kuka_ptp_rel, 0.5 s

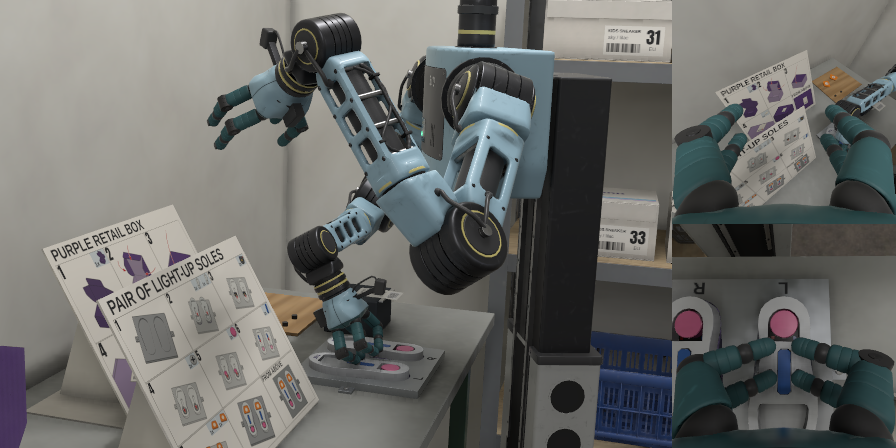R joints 18 24 -66 102 57 -91 -5, 201 -16 33, -48 18 -86, 36 93 0, 13, tips 19 -15 109, 19 14 109, -19 15 109, -19 -15 109. L joints 18 47 17 134 94 -90 78, 412 199 454, 44 -69 -57, -85 -53 0, 85, tips 19 51 131, 19 -51 131, -19 -51 131, -19 51 131. Torso joints 835. Base. Camera 383 1582 592, -7 -98 -19, -100 6 3

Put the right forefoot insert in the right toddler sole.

R: PTP_REL {A1 2.32, A2 9.14, A3 5.24, A4 8.47, A5 6.57, A6 -5.63, A7 -3.35}
R: GRIP(34.0)
R: SET_thumb({thumb_x 0.0, thumb_y -10.9, thumb_z 0.1})
R: SET_index({index_x 0.0, index_y 10.9, index_z 1.1})
R: SET_middle({middle_x 0.0, middle_y 11.6, middle_z 0.6})
R: SET_ring({ring_x 0.0, ring_y -10.3, ring_z 0.9})
L: PTP_REL {A1 0.07, A2 0.02, A3 -0.11, A4 -0.02, A5 -0.04, A6 0.03, A7 0.03}
L: GRIP(85.7)
